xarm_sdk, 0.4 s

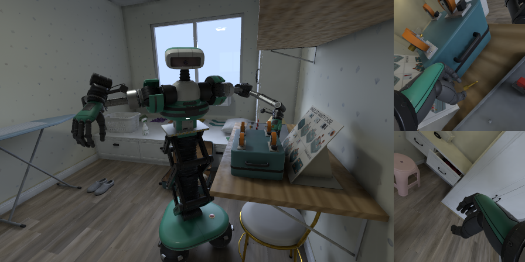R 423 -490 1116, 1 1 -100, 82 -57 0, 42, tips 15 18 125, 21 75 125, 4 76 125, -12 76 122, -28 78 109. L 315 435 903, 1 0 -100, -50 87 0, 14, tips 15 -27 125, 15 -67 125, 6 -43 74, -10 -40 66, -22 -39 60. Base. Camera 1138 -412 1336, -88 38 -30, 41 91 -4
right.set_servo_cartesian([422.6, -490.1, 1116.3, 179.9, -0.6, 55.2])
right.set_gripper_position(372)
right.move_thumb(15.0, 18.3, 124.5)
right.move_index(21.0, 74.8, 124.8)
right.move_middle(4.1, 75.8, 125.0)
right.move_ring(-12.4, 76.3, 121.8)
right.move_little(-27.6, 77.8, 109.1)
left.set_servo_cartesian([314.9, 435.1, 902.7, -179.7, 0.3, -150.2])
left.set_gripper_position(121)
left.move_thumb(14.7, -26.6, 124.5)
left.move_index(14.9, -67.1, 125.0)
left.move_middle(6.2, -43.5, 74.3)
left.move_ring(-10.1, -40.1, 66.3)
left.move_little(-21.8, -39.2, 60.0)
base.move(0.0, 0.0, 0.0)

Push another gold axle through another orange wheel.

right.set_servo_cartesian([422.9, -490.0, 1116.3, 179.9, -0.6, 55.2])
right.set_gripper_position(373)
right.move_thumb(15.0, 18.7, 123.8)
right.move_index(21.0, 75.0, 124.8)
right.move_middle(4.1, 75.9, 125.0)
right.move_ring(-12.5, 76.5, 121.7)
right.move_little(-27.5, 77.6, 109.1)
left.set_servo_cartesian([319.4, 431.6, 874.1, -179.7, 0.4, -150.2])
left.set_gripper_position(122)
left.move_thumb(14.8, -26.9, 124.8)
left.move_index(14.6, -67.1, 125.0)
left.move_middle(6.0, -43.9, 74.0)
left.move_ring(-10.2, -40.1, 65.8)
left.move_little(-21.5, -39.2, 60.0)
base.move(0.1, 0.1, 0.0)
